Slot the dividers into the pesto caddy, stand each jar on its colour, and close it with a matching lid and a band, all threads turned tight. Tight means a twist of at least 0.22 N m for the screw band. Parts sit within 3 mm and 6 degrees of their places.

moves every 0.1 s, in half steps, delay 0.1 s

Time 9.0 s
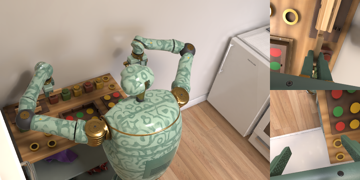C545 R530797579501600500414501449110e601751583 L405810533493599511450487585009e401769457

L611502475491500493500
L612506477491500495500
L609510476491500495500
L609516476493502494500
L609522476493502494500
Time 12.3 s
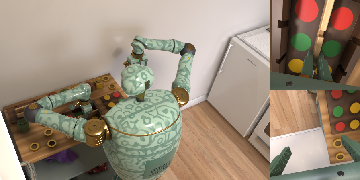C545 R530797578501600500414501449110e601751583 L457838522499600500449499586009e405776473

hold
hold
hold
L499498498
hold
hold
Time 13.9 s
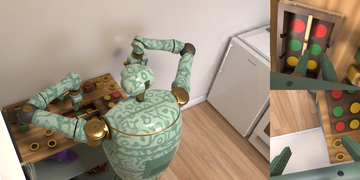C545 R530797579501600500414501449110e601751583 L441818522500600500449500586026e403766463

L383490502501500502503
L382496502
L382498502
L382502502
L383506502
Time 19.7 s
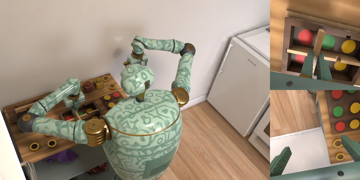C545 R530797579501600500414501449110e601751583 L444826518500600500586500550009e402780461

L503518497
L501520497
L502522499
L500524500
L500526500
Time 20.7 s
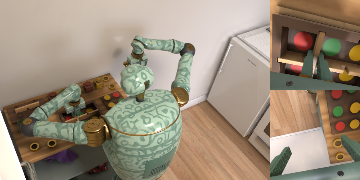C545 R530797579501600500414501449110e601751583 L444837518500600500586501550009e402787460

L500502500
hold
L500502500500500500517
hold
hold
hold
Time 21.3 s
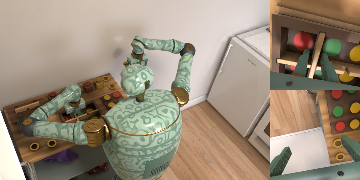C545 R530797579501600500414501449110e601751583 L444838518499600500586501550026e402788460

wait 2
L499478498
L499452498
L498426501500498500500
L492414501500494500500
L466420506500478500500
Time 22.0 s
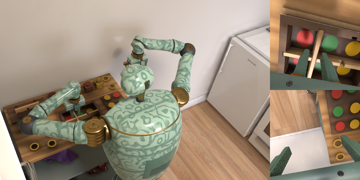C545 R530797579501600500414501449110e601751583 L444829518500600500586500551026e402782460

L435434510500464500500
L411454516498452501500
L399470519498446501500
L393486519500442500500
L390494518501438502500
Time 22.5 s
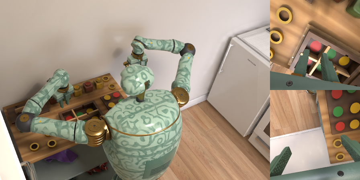C545 R530797578501600500414501449110e601751583 L427814521500600499565500576026e401772456

L390500518501434502500
L389504521501434502500
L391510520501434502500
L391514520499434503500
L391520520499436503500
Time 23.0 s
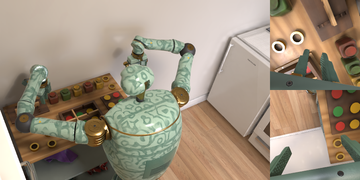C545 R530797579501600500414501449110e601751583 L398814526501600500513500599026e401772455

L393526519501440502500
L399534517502444504500
L411540516500448504500
L439542511500460504500
L468540507501474502500
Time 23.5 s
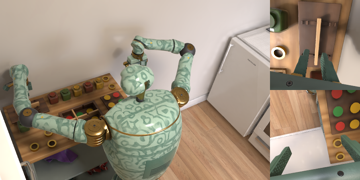C545 R530797578501600500414501449110e601751583 L372821530501600500461501592026e402774465

L488526503501486502500
hold
hold
hold
L503526492
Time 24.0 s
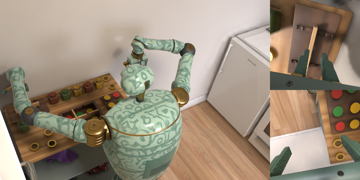C545 R530797579501600500414501449110e601751583 L368826531500600500449500586026e403776468

L505550487
L505558485
L502550490
L502536495
L501524497
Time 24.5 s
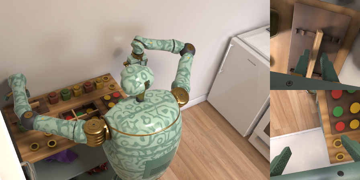C545 R530797579501600500414501449110e601751583 L369837528500600500449500586026e403781465

L502510499
L502504499500502500500
hold
hold
hold
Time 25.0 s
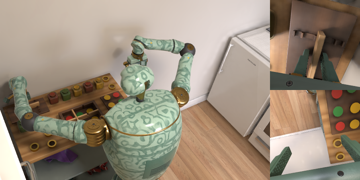C545 R530797579501600500414501449110e601751583 L369840528500600500450500587026e403783465

L500498500500500500474
hold
hold
hold
L501498497
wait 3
L500476500
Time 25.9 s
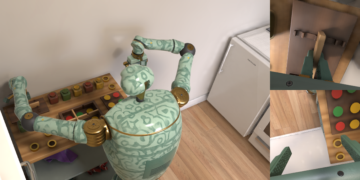C545 R530797579501600500414501449110e601751583 L369840528500600500450500587009e403783465

L500452500
L504432498
L510426498500502500500e498462494
L539434499500514500500
L569448499500530500500
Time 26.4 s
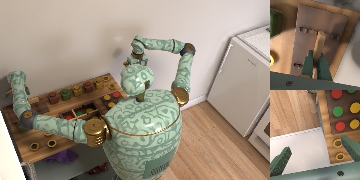C545 R530797579501600500414501449110e601751583 L369828528500600500450500587009e402777464

L594462497499542498500
L608470498499548498500
L614478497499554498500
L617482498499556498500
L618486498499560498500
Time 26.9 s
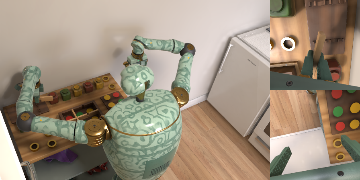C545 R530797579501600500414501449110e601751583 L392818528499600500485499599009e401774457

L618488498499562498500
L618490496499562498500
L617492498499562498500
L618496498498562496500
L618500498499562498500
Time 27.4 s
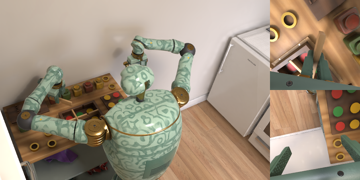C545 R530797579501600500414501449110e601751583 L422815528499600500538500592009e402773460

L618504498499558498500
L614508497499554498500
L603518498499548498500
L588526497501542497500
L556534498501530497500
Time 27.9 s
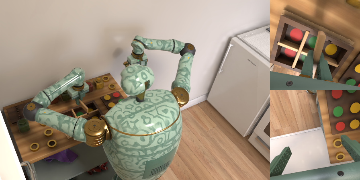C545 R530797579501600500414501449110e601751583 L451817528499600500578501563009e405774474

L523536499501516497500
L506526500499506498500
L502508499500502500500
hold
hold
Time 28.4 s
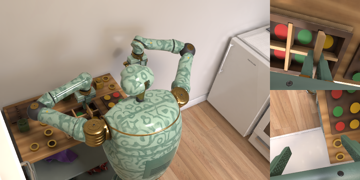C545 R530797579501600500414501449110e601751583 L458824528500600500586500551009e407779479

L501514497
L503528497497500499500
L505534496
L503532497
L503528497
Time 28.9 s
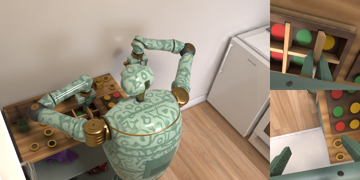C545 R530797579501600500414501449110e601751583 L458829528500600499586501551009e407783479

L501522497
L500522500
L502524499
L502526499
L499526498
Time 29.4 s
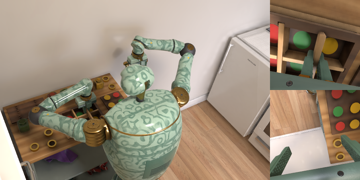C545 R530797579501600500414501449110e601751583 L459836527500600499586501551009e408788478

L500522500
L500518500
hold
hold
hold
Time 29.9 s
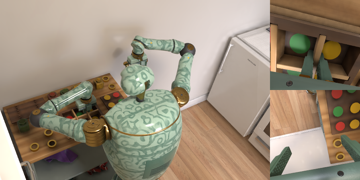C545 R530797579501600500414501449110e601751583 L459841527500600499586501551009e408791477

L501502497500500500517
hold
hold
hold
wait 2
L499480498
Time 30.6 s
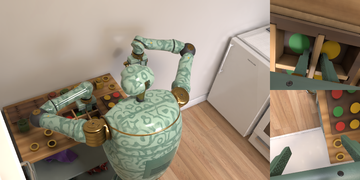C545 R530797579501600500414501449110e601751583 L459841527500600499586501551026e408791477

L500456500
L499426503
L499408503500496500508
L496396506500486500500
L493396514498474501510
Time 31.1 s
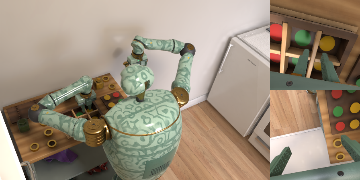C545 R530797579501600500414501449110e601751583 L459828528500600499586500551034e407781479

L486402530498466501500
L479412548500460500511
L471436569500458500500
L464464585501456502503
L460494595501454502500
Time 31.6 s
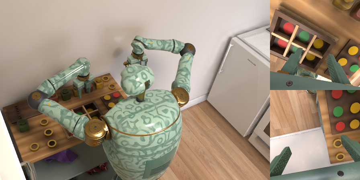C545 R530797578501600500414501449110e601751583 L454804538501600499566500575055e410762483

L458518596501454502500
L459538593503456501500
L461550588503458501500
L466558579503460501500
L471560569503464503500
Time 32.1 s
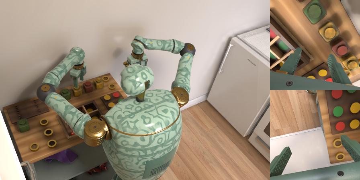C545 R530797579501600500414501449110e601751583 L444809561501600499532501595058e418764496

L479554548503472503500
L489544526503482501500
L495526509
L499510503501496502500
hold
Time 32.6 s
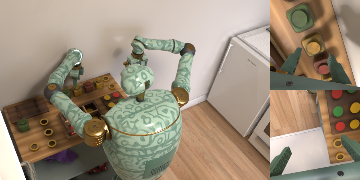C545 R530797579501600500414501449110e601751583 L439820572500600500510500599058e423770502

L502500499500500500500
hold
hold
hold
hold
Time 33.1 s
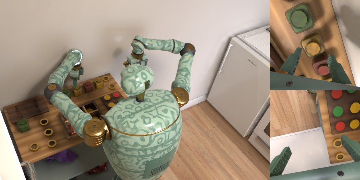C545 R530797579501600500414501449110e601751583 L439821572500600500510500600058e423771503

L500514496
L499528492
L499534492
L500530496
L501522497
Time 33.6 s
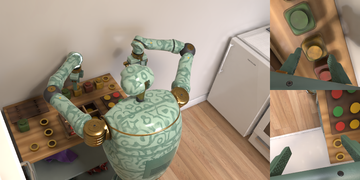C545 R530797579501600500414501449110e601751583 L439826571500600500510500600058e422773502

L501512497
L499506498
hold
hold
L502498499500500500460
